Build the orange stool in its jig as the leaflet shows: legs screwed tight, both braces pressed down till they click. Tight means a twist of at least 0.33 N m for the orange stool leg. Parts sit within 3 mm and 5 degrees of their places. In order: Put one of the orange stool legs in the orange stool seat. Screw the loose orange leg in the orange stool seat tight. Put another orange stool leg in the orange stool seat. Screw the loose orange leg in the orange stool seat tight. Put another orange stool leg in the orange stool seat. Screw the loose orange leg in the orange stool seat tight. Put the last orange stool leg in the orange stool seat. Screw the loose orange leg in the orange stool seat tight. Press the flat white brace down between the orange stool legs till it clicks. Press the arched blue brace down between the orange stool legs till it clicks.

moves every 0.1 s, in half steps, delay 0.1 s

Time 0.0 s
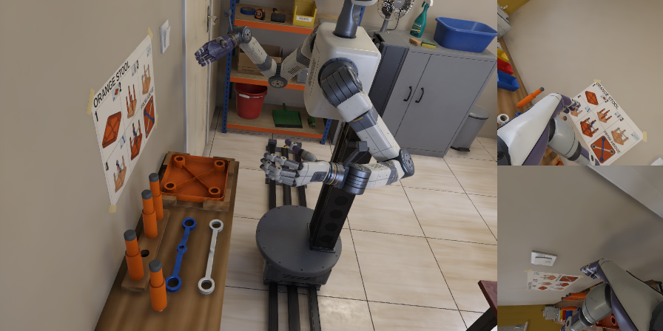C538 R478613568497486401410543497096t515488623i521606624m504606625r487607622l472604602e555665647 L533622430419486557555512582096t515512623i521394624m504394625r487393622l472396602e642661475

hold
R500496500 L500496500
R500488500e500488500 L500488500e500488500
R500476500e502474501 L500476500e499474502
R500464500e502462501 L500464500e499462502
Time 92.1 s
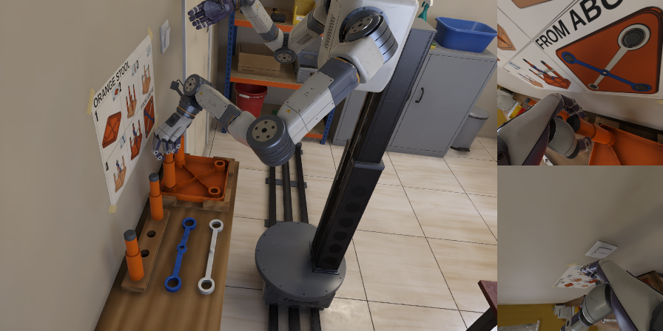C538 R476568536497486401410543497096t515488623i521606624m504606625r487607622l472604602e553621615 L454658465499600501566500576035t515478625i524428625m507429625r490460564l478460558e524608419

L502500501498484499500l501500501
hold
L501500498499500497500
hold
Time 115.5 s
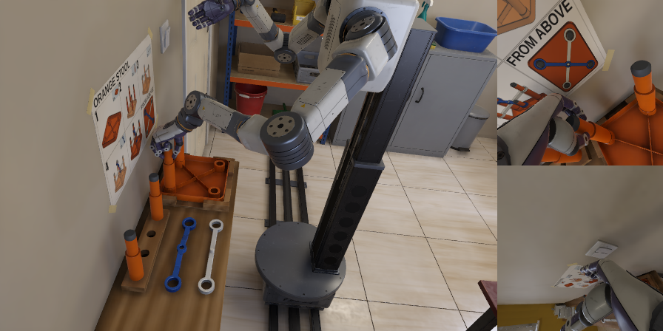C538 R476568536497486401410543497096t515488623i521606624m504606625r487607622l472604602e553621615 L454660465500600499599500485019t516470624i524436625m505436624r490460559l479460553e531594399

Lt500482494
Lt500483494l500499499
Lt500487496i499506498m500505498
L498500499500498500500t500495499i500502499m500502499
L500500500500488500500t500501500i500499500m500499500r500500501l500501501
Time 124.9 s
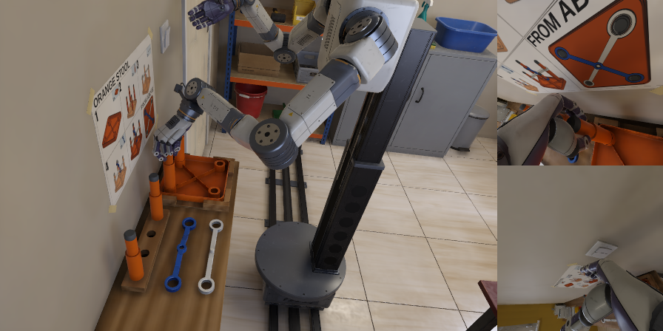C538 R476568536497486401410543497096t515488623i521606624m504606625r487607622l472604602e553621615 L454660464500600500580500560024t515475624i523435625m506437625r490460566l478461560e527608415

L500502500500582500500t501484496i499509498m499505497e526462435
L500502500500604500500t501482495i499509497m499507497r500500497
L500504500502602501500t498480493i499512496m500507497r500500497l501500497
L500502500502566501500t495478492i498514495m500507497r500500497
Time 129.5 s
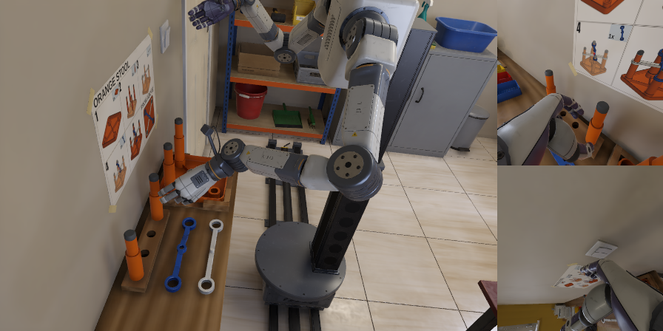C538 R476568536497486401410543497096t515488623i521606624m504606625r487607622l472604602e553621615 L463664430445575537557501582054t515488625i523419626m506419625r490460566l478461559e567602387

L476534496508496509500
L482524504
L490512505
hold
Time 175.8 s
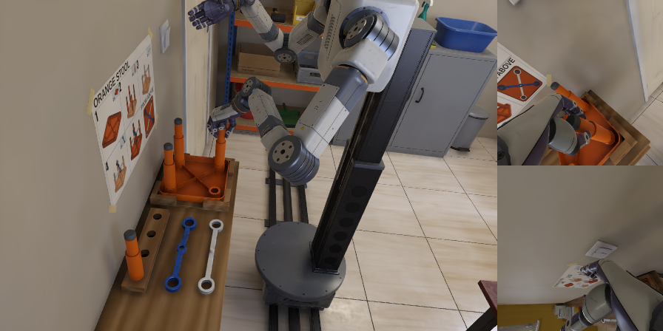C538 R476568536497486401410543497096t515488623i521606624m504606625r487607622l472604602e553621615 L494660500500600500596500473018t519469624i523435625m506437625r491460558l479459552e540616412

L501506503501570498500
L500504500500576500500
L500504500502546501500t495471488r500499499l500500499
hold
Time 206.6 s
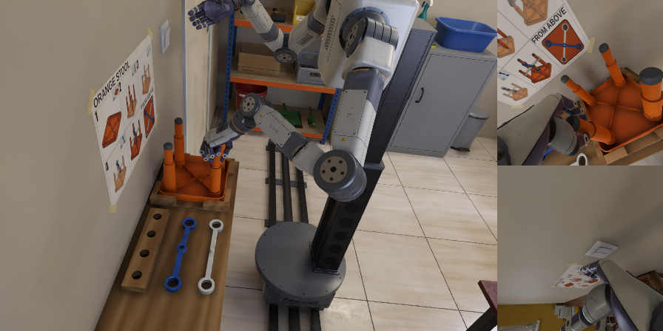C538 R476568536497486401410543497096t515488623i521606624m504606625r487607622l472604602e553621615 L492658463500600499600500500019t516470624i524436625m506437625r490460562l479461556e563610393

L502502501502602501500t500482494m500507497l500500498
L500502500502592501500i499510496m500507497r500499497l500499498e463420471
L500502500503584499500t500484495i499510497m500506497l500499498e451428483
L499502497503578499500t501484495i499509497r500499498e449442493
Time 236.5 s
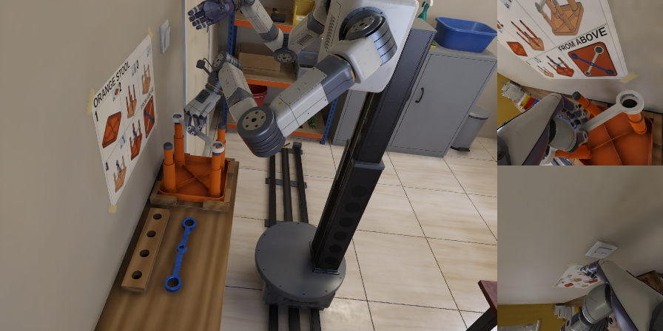C538 R476568536497486401410543497096t515488623i521606624m504606625r487607622l472604602e553621615 L473647483499600501570500572008t515466624i525444626m506442625r490457556l478458551e520605422

L500550500
L499558502
L499554502
L499546502499500502500e507510504
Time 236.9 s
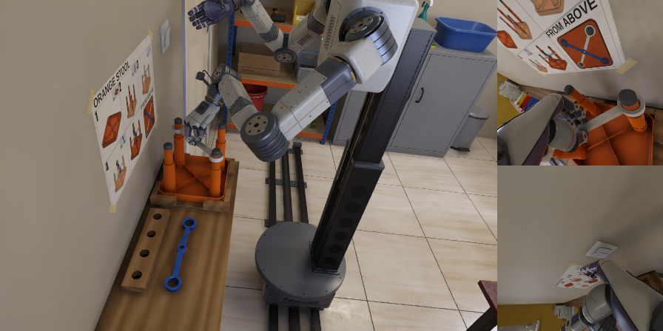C538 R476568536497486401410543497096t515488623i521606624m504606625r487607622l472604602e553621615 L473658483499600501570500572008t515466624i525444626m506442625r490457556l478458551e522609423

L499528502
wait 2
L500500500
hold
L500504500t506469486i496516493m499514493
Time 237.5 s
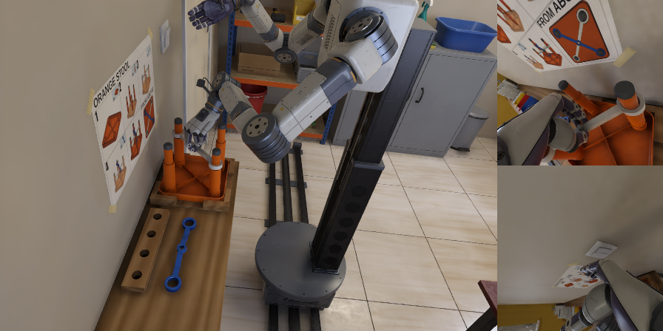C538 R476568536497486401410543497096t515488623i521606624m504606625r487607622l472604602e553621615 L473663483498600501570500572008t515466624i525444626m506442625r490457556l478458551e523610423

L499510502t507467485i495518492m499515492
L499516502t507466484m499516492
L499518502
L500524500
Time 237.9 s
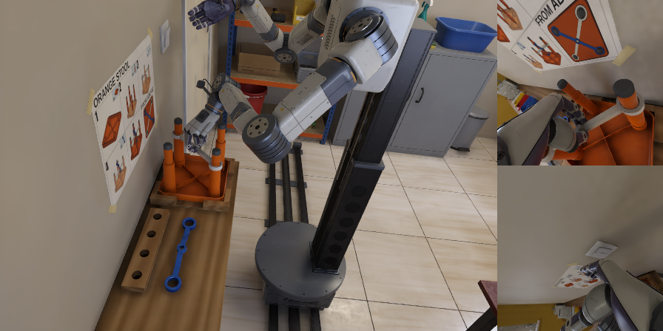C538 R476568536497486401410543497096t515488623i521606624m504606625r487607622l472604602e553621615 L473664483498600501570501572008t514466624i522444626m508443625r490457556l478458551e523610424

L500530500
L500532500t505467484m496515492
hold
hold
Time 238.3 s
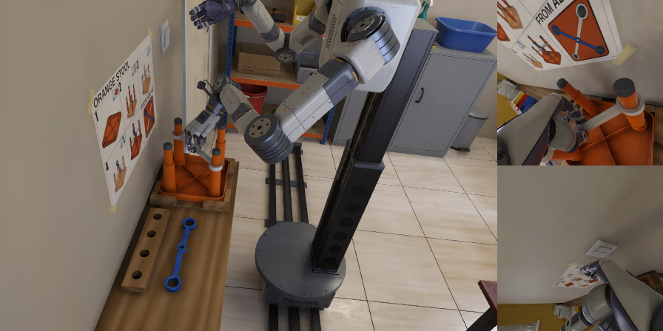C538 R477567536497486401410543497096t515488623i521606624m504606625r487607622l472604602e553621615 L473665483497600501569501572007t514466624i522444625m509443624r490457556l478458551e524611424

hold
hold
L500516500
L500504500
L500498500
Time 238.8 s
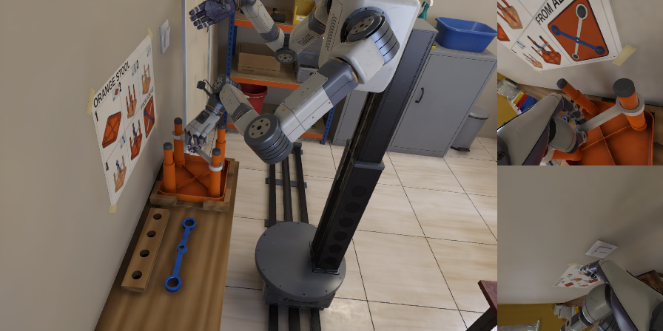C538 R477568536497486401410543497096t515488623i521606624m504606625r487607622l472604602e553621615 L473664483497600501569501572007t513466624i521444625m509443624r490457556l478458551e524611424

L500492500
hold
hold
L499494502
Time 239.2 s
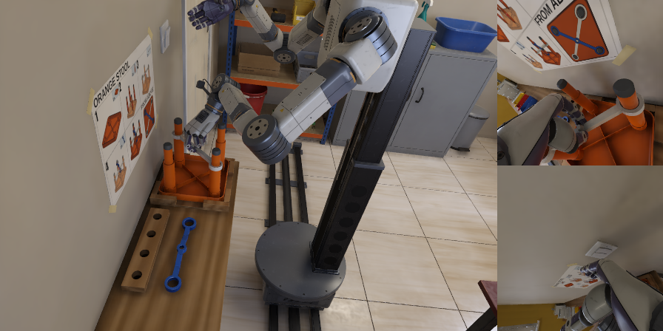C538 R476568536497486401410543497096t515488623i521606624m504606625r487607622l472604602e553621615 L473664483499600501570500572008t514466624i521444625m509443625r490457556l478458551e524611424

hold
hold
hold
L502500501t504473489i499515494m497512494
L502504501t501489497i500505498m499505498
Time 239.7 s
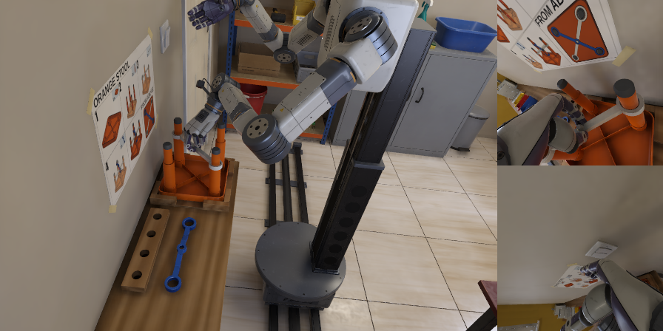C538 R476568536497486401410543497096t515488623i521606624m504606625r487607622l472604602e553621615 L473664483498600501570500572008t514466624i521444625m509443625r490457556l478458551e524611424

Lt500501500i500499500m500499500
L500496500t500503500i499497500m501497500
L500480500501498498500t500504500i499495500m501495500
L500456500t501514500i500487500m501485500r500501502l500501501e487482495
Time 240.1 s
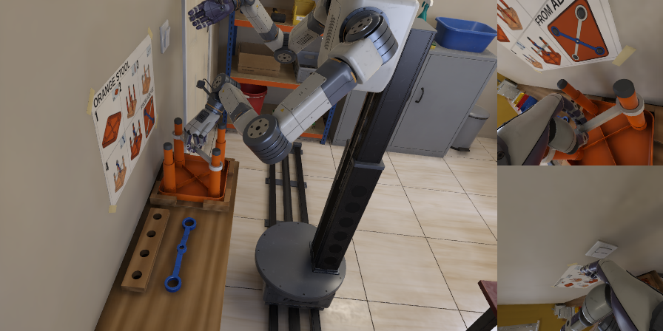C538 R476568536497486401410543497096t515488623i521606624m504606625r487607622l472604602e553621615 L473663483498600501570500572013t513469624i522441626m509440625r490457556l478458551e524611424

L500432500t501512500i501488500r500502506l501503503e481474494
L501420496500502500500t501508500i501490500m498491500r500501505l500502504e482472492
L499416483500506500500t501501500i501496500r500501503l501501506e487468477
L500426462498512499500m498500500r500502503l501501505
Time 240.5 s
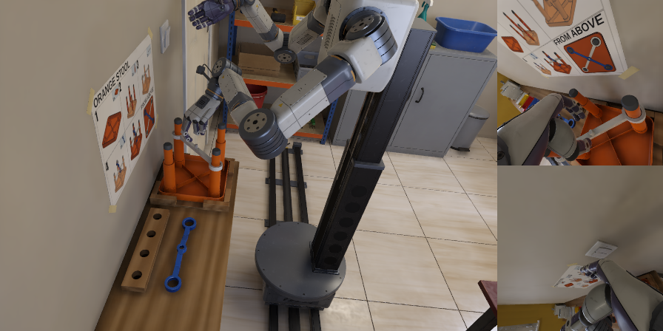C538 R476568536497486401410543497096t515488623i521606624m504606625r487607622l472604602e553621615 L473649482499600502570500572038t514481624i523428626m508426625r490459561l478460554e521606422

L500472432498520499500m499500500r500502504
L500516407500526500500l500500502
L500542394500530500500r500500502
L500544394500532500500r500499501l500500501e574456401
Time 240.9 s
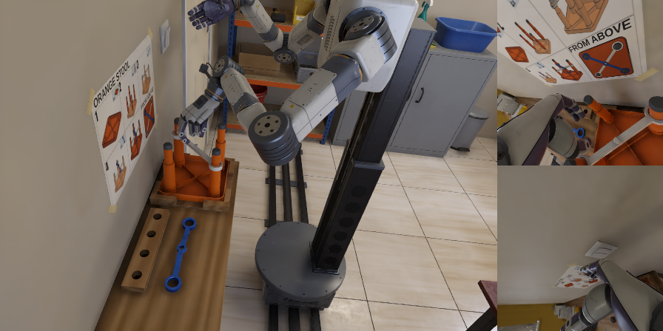C538 R476568536497486401410543497096t515488623i521606624m504606625r487607622l472604602e553621615 L473644470499600501578500563038t515480624i523427626m507426625r490461564l479461559e526600408

L499544396500532500500r500499501e574450413
L499544396500530500500r500499501e575448422
L500544394500530500500
L500544394500532500500
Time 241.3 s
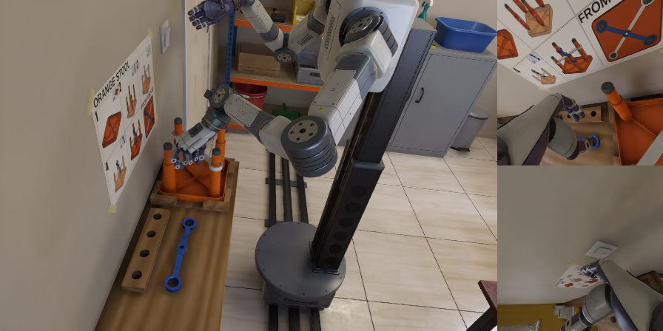C538 R476568536497486401410543497096t515488623i521606624m504606625r487607622l472604602e553621615 L473654448499600501590500543038t515480624i523427626m507426625r490460566l478461560e541590390

L500544394500532500500
L498544394500532500500
L499544396500530500500
L499546396499530502500
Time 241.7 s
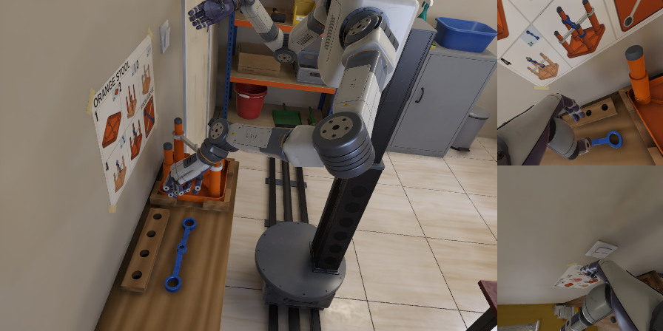C538 R476568536497486401410543497096t515488623i521606624m504606625r487607622l472604602e553621615 L472664424500600500598500519038t515480624i523427626m507426625r490460566l478461560e553581380

L497548402501530503500
L498554406500528500500
L500560426500522500500
L498562451500514500500
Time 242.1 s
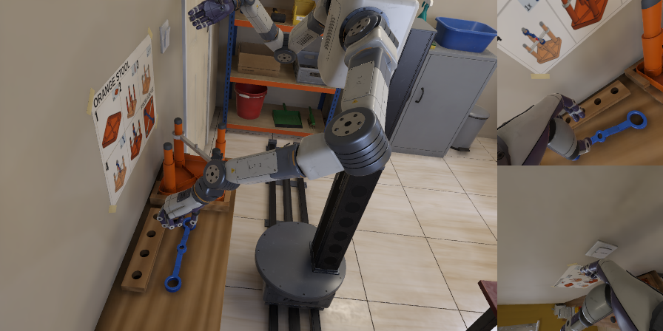C538 R476568536497486401410543497096t515488623i521606624m504606625r487607622l472604602e553621615 L472674404500600500600500499038t515480624i523427626m507426625r490460566l478461560e558577378

L498556474500508500500
L499544489e483520511
L501524498e489510507
hold
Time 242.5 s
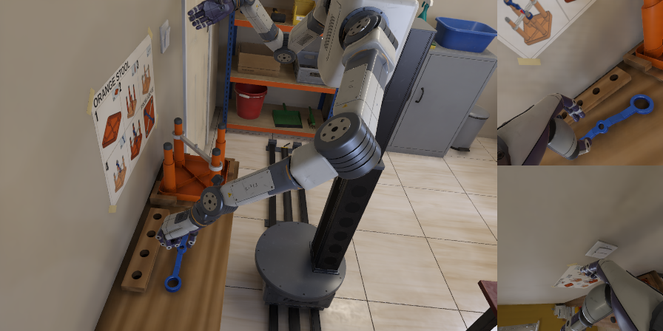C538 R476568536497486401410543497096t515488623i521606624m504606625r487607622l472604602e553621615 L472684399500600500600500493038t515480624i523427626m507426625r490460566l478461560e555581380

L500502500
hold
hold
hold
L499518502
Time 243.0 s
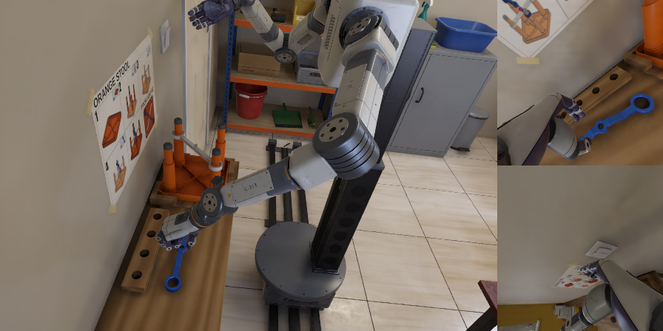C538 R476568536497486401410543497096t515488623i521606624m504606625r487607622l472604602e553621615 L472685399500600500600500493038t515480624i523427626m507426625r490460566l478461560e555582380

L500538500
L498550499
L496548499
L498538499
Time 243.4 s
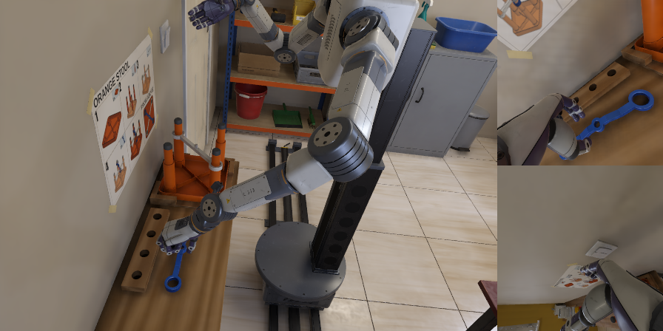C538 R476568536497486401410543497096t515488623i521606624m504606625r487607622l472604602e553621615 L472692399500600500600500493038t515480624i523427626m507426625r490460566l478461560e553586382

L500526500
L500512500499500502500
L500504500
L501502498
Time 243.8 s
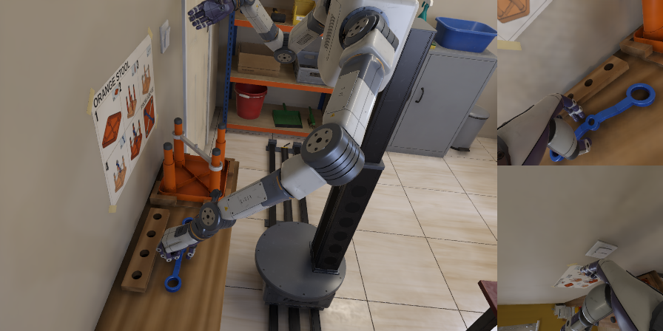C538 R476568536497486401410543497096t515488623i521606624m504606625r487607622l472604602e553621615 L472698399500600500600500493038t515480624i523427626m507426625r490460566l478461560e552590385

hold
hold
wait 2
L500498500t500495500i501506500m500505500
hold
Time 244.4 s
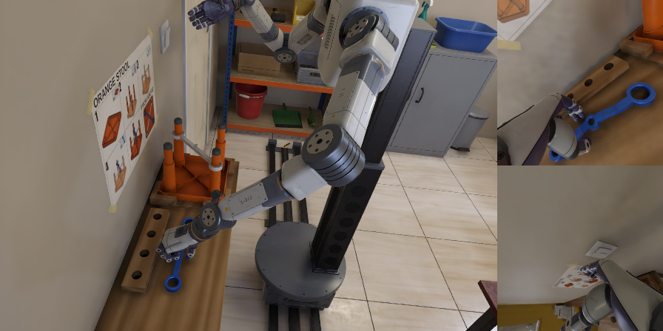C538 R476568536497486401410543497096t515488623i521606624m504606625r487607622l472604602e553621615 L472698399500600500600500493037t515480624i523427626m507427625r490460566l478461560e552591385

Lt500495500i500506499m500505500
Lt500496500i500507499m500505500
Lt500496500i500506500m500505500
Lt500496500m500505500
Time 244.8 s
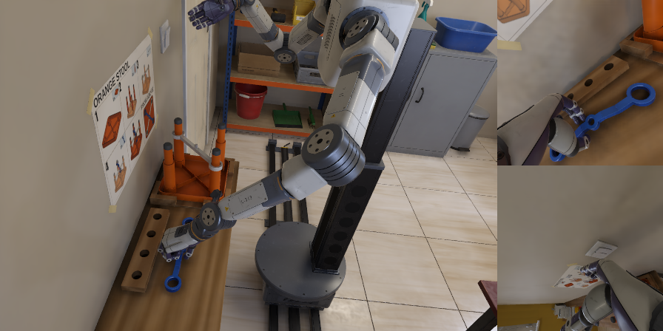C538 R476568536497486401410543497096t515488623i521606624m504606625r487607622l472604602e553621615 L472698399500600500600500493025t515474624i524435625m507433625r490460566l478461560e552591385

Lt500496500i500504500m500505500
Lt500496500i500505500m500505500
Lt500496500i500505500m500505500
Lt500495500i500505500m500505500
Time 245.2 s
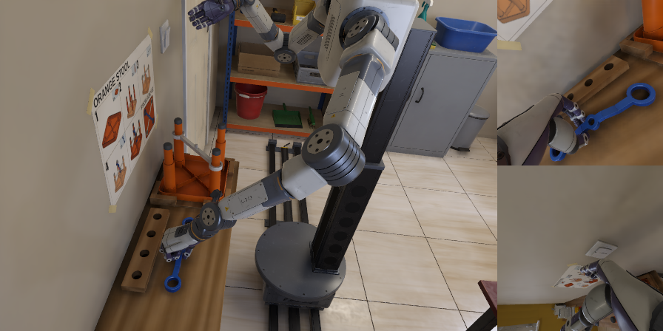C538 R476568536497486401410543497096t515488623i521606624m504606625r487607622l472604602e553621615 L472698399500600500600500493013t515469624i524442626m507440625r490460566l478461560e552591385

Lt499500500i499500500m500505500
Lt500498499i499502499m500501499
Lt501489497i499506498m499503498r500500499l500500499
L500490500t502481494i499510497m499506497r500500497l501500497
L500468500t502476492i498512496m499509496
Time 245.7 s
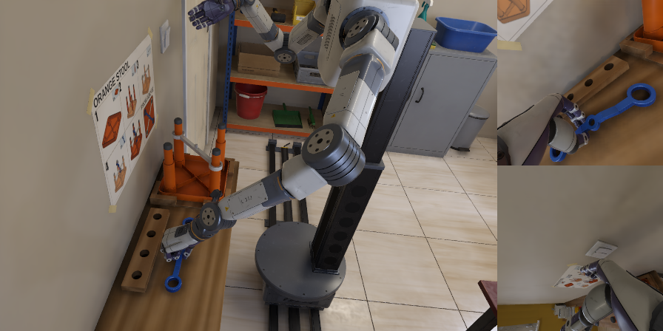C538 R476568536497486401410543497096t515488623i521606624m504606625r487607622l472604602e553621615 L472698399500600500600500493011t515469625i524443626m507443625r490460566l478461560e552591385

L497444501t502478492r500500497l501499497
L496426507500502500500m499510495r500500497l501499497
L487414514500504500500t503478492i497512495
L475410525501508498500r500500497l500500498
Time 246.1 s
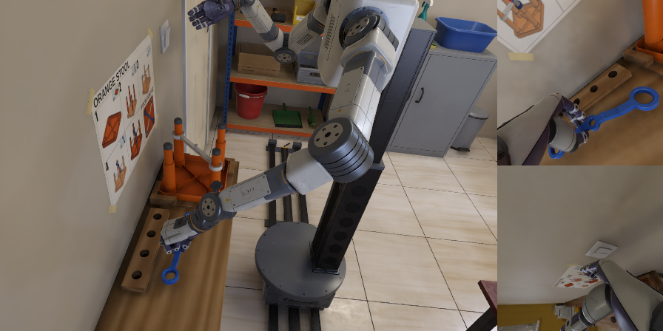C538 R476568536497486401410543497096t515488623i521606624m504606625r487607622l472604602e553621615 L471687399499600500600501493008t515467624i525444626m506442625r490460562l479460556e554584381

L462408536501510498500
L455408544500512500500r500499497l500500498
L457412551500512500500
L460414556500514500500e480474502
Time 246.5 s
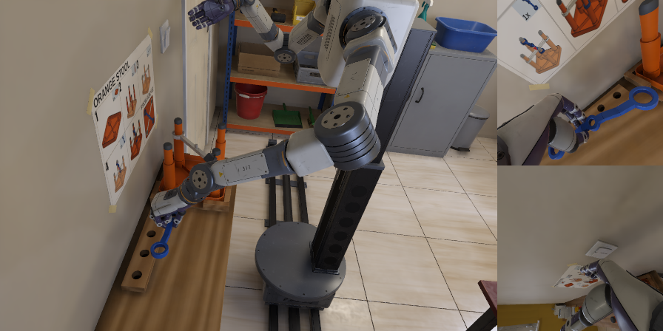C538 R476568536497486401410543497096t515488623i521606624m504606625r487607622l472604602e553621615 L464669406499600500599500487008t515467624i524444626m505443625r490460559l479460553e553575379

L467420565500518500500r500499498l500499499
L478430577500522500500
L490440592501524498500
L503452598501526498500r499499499l500499499
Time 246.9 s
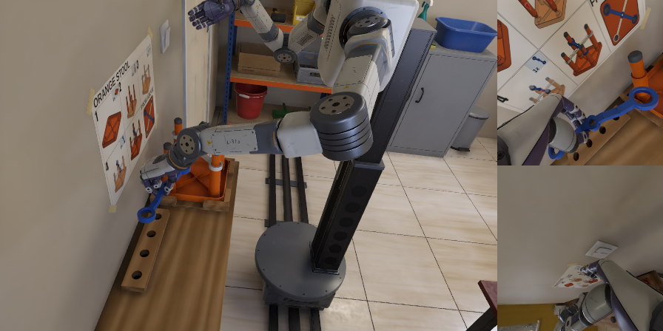C538 R476568536497486401410543497096t515488623i521606624m504606625r487607622l472604602e553621615 L458652419499600499597501474008t515467624i524444626m505443625r490459557l478459552e549570379

L512464601500528500500
L519472606502530501500
L523478605502530501500
L525480606500530500500e464502519
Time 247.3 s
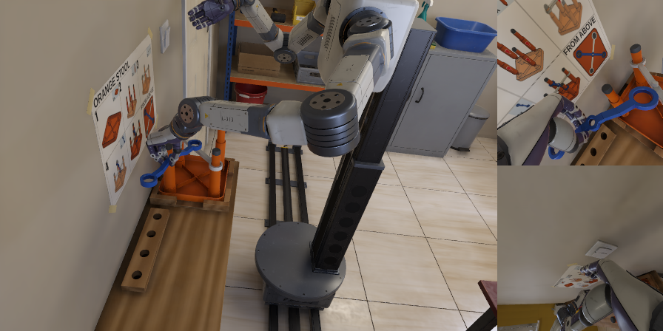C538 R476568536497486401410543497096t515488623i521606624m504606625r487607622l472604602e553621615 L459644438499600499591500458008t515467624i524444626m505443625r490458556l478458551e544571382

L525480608500530500500e458502524
L523480605501530498500e455502527
L523480599501528498500
L520482583500524500500
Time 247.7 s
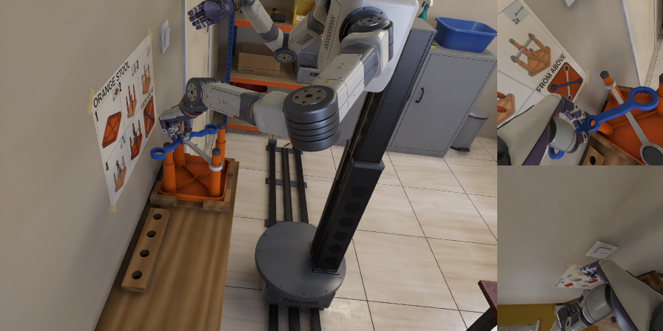C538 R476568536497486401410543497096t515488623i521606624m504606625r487607622l472604602e553621615 L465640462500600500578500437008t515467624i524444626m505443625r490458556l478458551e536572386

L517486567500518500500
L512490551500514500500
L507494530502508501500
L503498516503504499500
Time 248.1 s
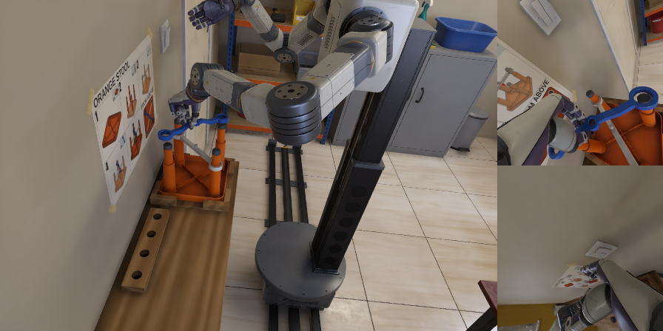C538 R476568536497486401410543497096t515488623i521606624m504606625r487607622l472604602e553621615 L468637476500600499569500428008t515467624i524444626m505443625r490458556l478458551e529573391

hold
hold
hold
hold
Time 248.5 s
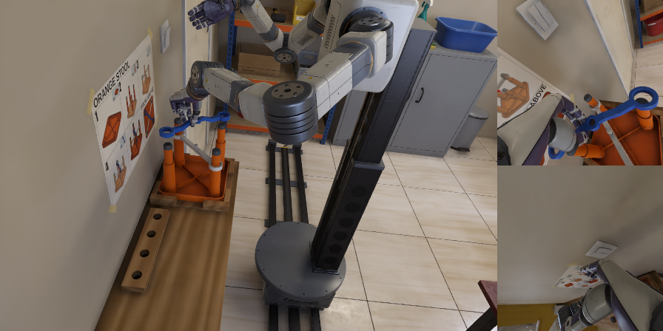C538 R476568536497486401410543497096t515488623i521606624m504606625r487607622l472604602e553621615 L469636479500600500567500426008t515467624i524444626m505443625r490458556l478458551e528573392

L500508500501498498500
L499516502503494497500
L499526502504494495500
L499530502503496497500
L499534502503498497500
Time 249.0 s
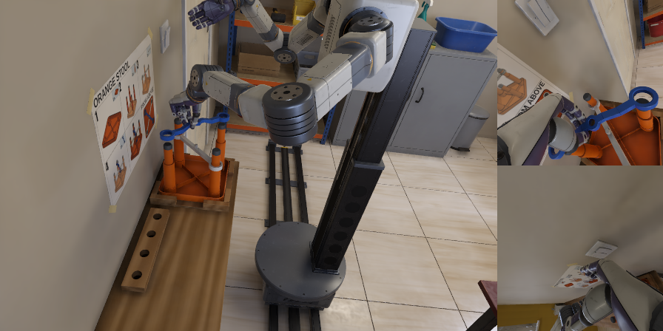C538 R476568536497486401410543497096t515488623i521606624m504606625r487607622l472604602e553621615 L469639479502600502569500428008t515467624i524444626m505443625r490458556l478458551e528575393

L500532500
L500534500
L500538500
L500548500
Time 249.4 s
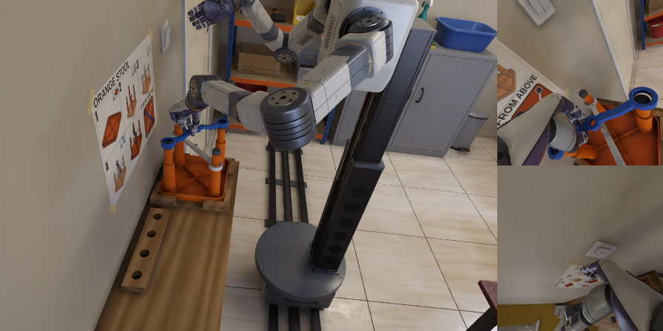C538 R476568536497486401410543497096t515488623i521606624m504606625r487607622l472604602e553621615 L469646479503600503570500429008t515467624i524444626m505443625r490458556l478458551e528578394

L500556500e497518509
L500556500499500502500
L500546500
L502526501i497513495r500499500
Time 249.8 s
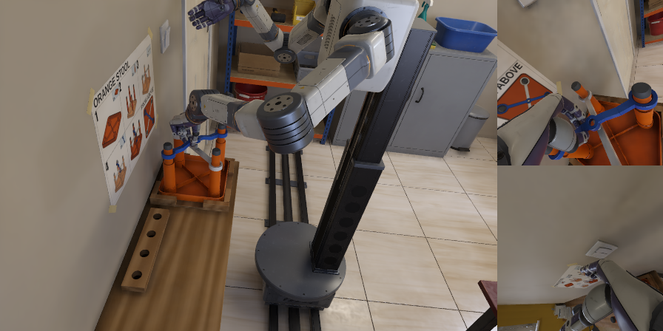C538 R476568536497486401410543497096t515488623i521606624m504606625r487607622l472604602e553621615 L469657479503600503570500428008t515467624i524444626m505443625r490458556l478458551e527582396

hold
L500500500
hold
hold
L500506500t505469486i496517492m500513493
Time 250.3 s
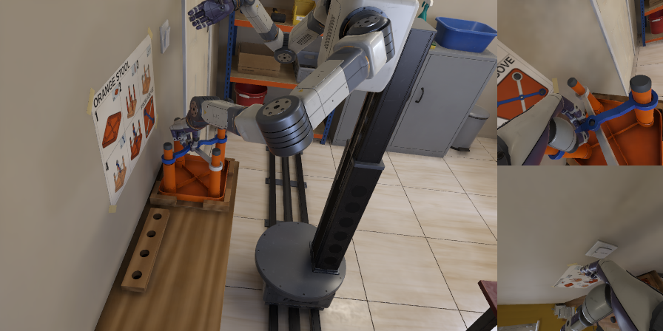C538 R476568536497486401410543497096t515488623i521606624m504606625r487607622l472604602e553621615 L469660479503600503570500429008t515467624i524444626m505443625r490457556l478458551e528583396

L500514500t505467485i495519492m500515493
L500518500i495519491
L500518500
L501524498t506466484i502517492m499513493
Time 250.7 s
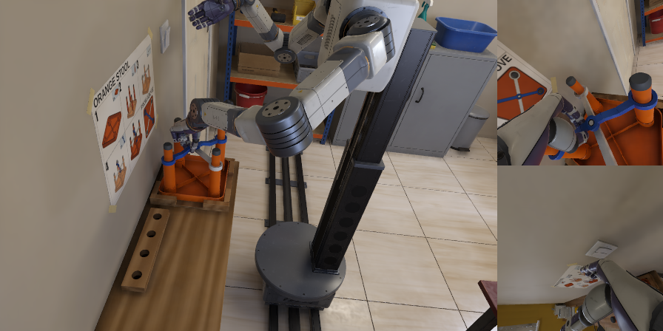C538 R476568536497486401410543497096t515488623i521606624m504606625r487607622l472604602e553621615 L469662479502600503570501428008t514467624i518445625m506444625r490457556l478458551e528584397

L501528498i502516493
L501528498i502516493m499513493
hold
hold
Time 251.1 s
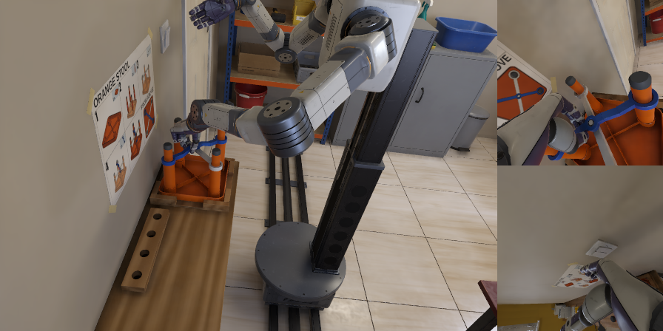C538 R477567536497486401410543497096t515488623i521606624m504606625r487607622l472604602e554621615 L469662479501600503570501429007t514468624i522446625m505445624r490457556l478458551e528585397

hold
hold
L502514501
L502504501
L502498501
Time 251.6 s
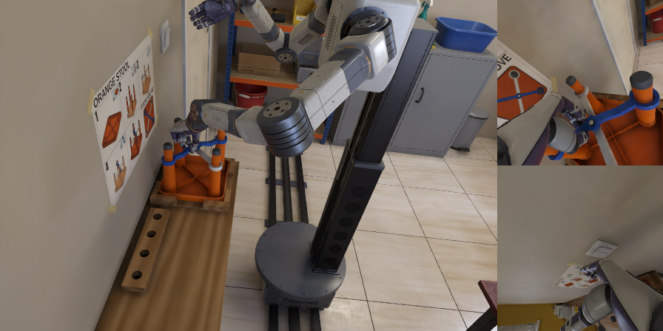C538 R477568536497486401410543497096t515488623i521606624m504606625r487607622l472604602e554621615 L468662479502600503570501429007t515468624i525446625m505445624r490457556l478458551e527585397

L502492501501500498500
L504492501
hold
hold
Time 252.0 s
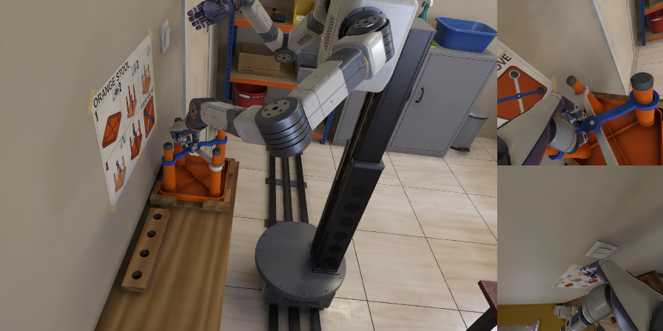C538 R476568536497486401410543497096t515488623i521606624m504606625r487607622l472604602e553621615 L469662479503600503570500429008t515468624i525446625m505444624r490457556l478458551e528584397

hold
hold
hold
Le513522498
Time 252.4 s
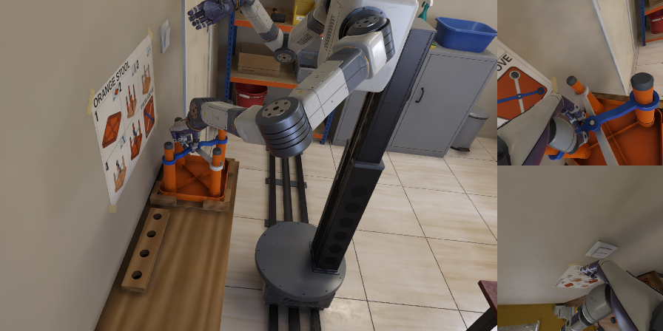C538 R476568536497486401410543497096t515488623i521606624m504606625r487607622l472604602e553621615 L469662479503600503570500429008t515468624i525446625m505444624r490457556l478458551e528584397

Le523542500
L500496500e529550501
Le528548505
L500496500e529548508
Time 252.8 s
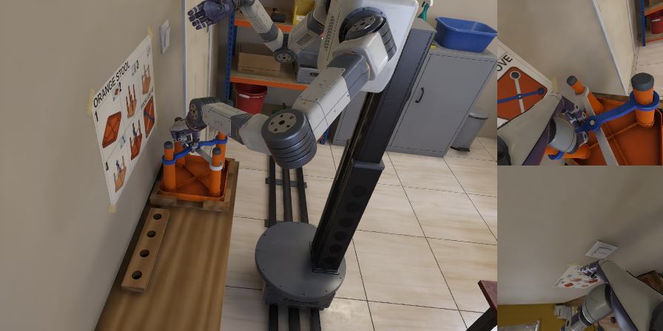C538 R476568536497486401410543497096t515488623i521606624m504606625r487607622l472604602e553621615 L469661479503600503570500429008t515468624i525446625m505444624r490457556l478458551e531591397

Le530552512
Le529552514
Lt504466485m500514493e528550518
Le528552522
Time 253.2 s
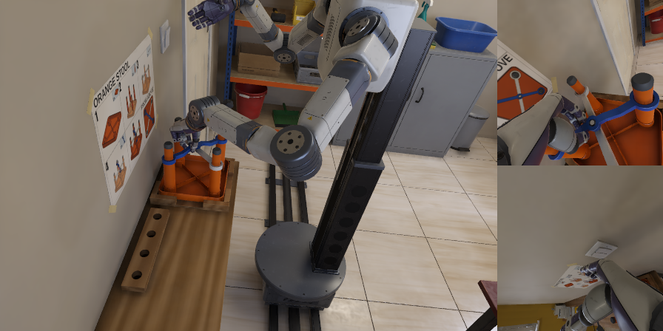C538 R476568536497486401410543497096t515488623i521606624m504606625r487607622l472604602e553621615 L469661479503600503570500429008t515468624i525446625m505444624r490457556l478458551e538602399

Le529552527
Le530554531
Le530554537
Le529554544
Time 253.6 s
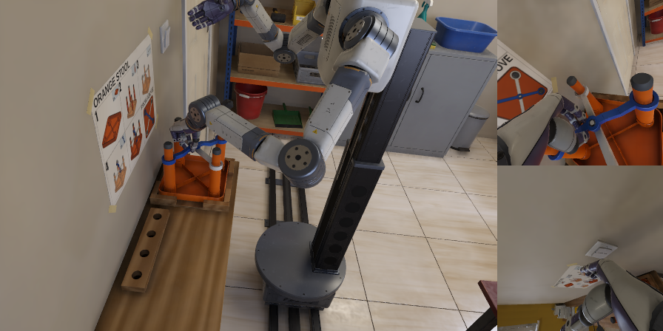C538 R476568536497486401410543497096t515488623i521606624m504606625r487607622l472604602e553621615 L469661479503600503570500429008t515468624i525446625m504445624r490457556l478458551e544613404

Le530552548
Lt502477492i497510496m501510495e524544546
L502502501t500494499i499502499m500502499
L502504501t500501500i500498500m500499500
